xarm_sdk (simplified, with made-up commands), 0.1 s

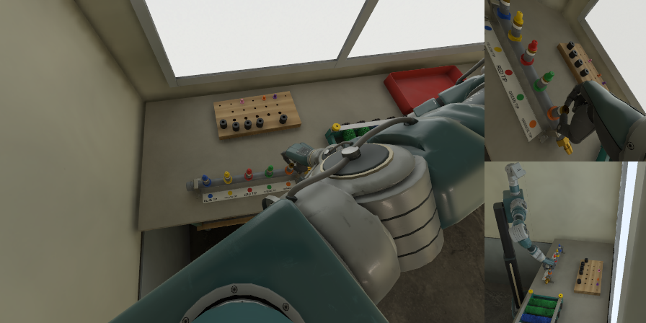R 222 -346 95, -4 -5 -100, 100 9 -4, 7, tips 17 31 107, 18 62 108, 7 44 68, -10 42 60, -21 40 54. Base. Head -34 66. Camera 99 -40 754, 34 -23 -91, -57 -82 0
arm.set_servo_cartesian([222.4, -346.2, 95.0, -177.7, 2.8, 95.2])
arm.set_gripper_position(62)
arm.move_thumb(17.5, 30.9, 106.9)
arm.move_index(18.3, 61.7, 108.1)
arm.move_middle(6.6, 44.3, 67.6)
arm.move_ring(-9.6, 41.7, 59.9)
arm.move_little(-21.0, 40.0, 54.3)
base.move(0.0, 0.0, 0.0)
head.move(-34.5, 65.9)

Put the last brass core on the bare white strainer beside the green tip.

arm.set_servo_cartesian([223.0, -346.3, 94.6, -177.7, 2.7, 94.8])
arm.set_gripper_position(75)
arm.move_thumb(17.5, 30.2, 106.6)
arm.move_index(18.3, 63.2, 108.1)
arm.move_middle(6.7, 44.3, 66.8)
arm.move_ring(-9.7, 41.8, 59.8)
arm.move_little(-20.7, 40.0, 54.4)
base.move(-0.2, 0.0, 0.0)
